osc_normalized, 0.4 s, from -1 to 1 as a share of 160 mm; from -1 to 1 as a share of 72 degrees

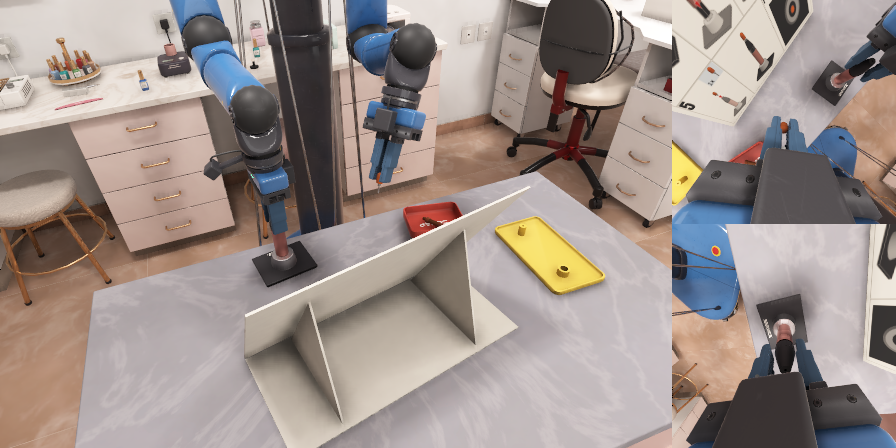R 514 80 115, 0 0 -100, 83 56 0, 34. L 451 274 184, 42 -22 -88, -46 -89 0, 11. Base. Camera 1146 339 630, -76 -17 -62, -16 98 -7

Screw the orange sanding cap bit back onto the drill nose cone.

[0.001, 0.001, 0.004, 0.000, 0.001, 0.271, 1.00, 0.001, -0.004, -0.001, 0.000, 0.000, 0.000, 0.99, 0.000, 0.000, 0.000]
